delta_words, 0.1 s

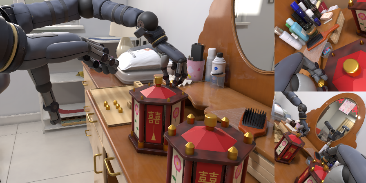R -94 140 413, 31 86 40, 53 -50 68, 96, tips 15 -12 123, 21 106 124, 4 106 125, -13 107 122, -28 104 102. L 122 265 874, 0 100 -3, -89 1 45, 10, tips 14 -32 125, 24 -56 126, 6 -59 125, -10 -43 56, -22 -42 51. Base. Camera 462, 0 32 95, 100 -1 0

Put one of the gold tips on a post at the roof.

R right 0t500500500 L up 13 open 5t500503500i499497500m500497500r500500500l500500500 B500500500
